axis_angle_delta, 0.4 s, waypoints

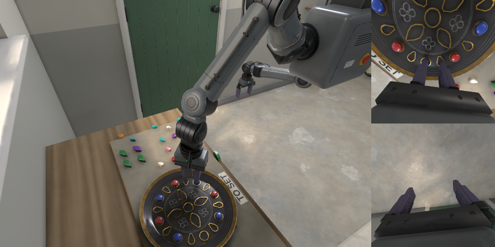R 529 -81 576, 0 0 -100, 0 100 0, 94. L -95 704 820, 0 -1 -100, 72 70 -1, 30. Base. Camera -474 922 1410, 68 -36 -64, -47 -88 -1

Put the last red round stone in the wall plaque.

right position: 0.0 -0.1 0.1
left position: -0.1 0.0 0.4; rotation: 0.95 -0.24 -0.21 0.7; gripper: 3.0
base: 0.0 0.0 0.0
